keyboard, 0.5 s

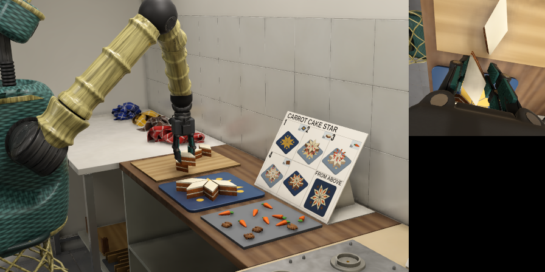R -99 582 1988, 0 100 1, 94 0 35, 42. Base. Camera 677, -1 25 97, 100 4 0

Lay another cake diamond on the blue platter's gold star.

> d31 f3 s84 q6 x1
